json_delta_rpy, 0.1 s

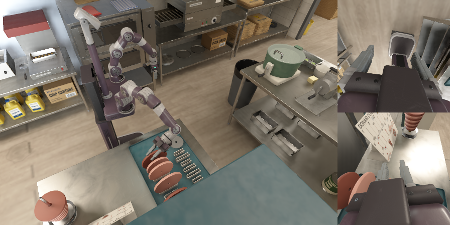R 118 -679 305, -83 -33 -44, -44 88 17, 30. L 397 186 229, 0 0 -100, 0 -100 0, 94. Base. Camera 18 -1301 1398, 22 63 -75, 94 -33 0

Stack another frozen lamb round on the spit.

{"right": {"position": {"x": 21.8, "y": 5.8, "z": -9.8}, "rotation": {"roll": -0.5, "pitch": -3.4, "yaw": -2.2}}}
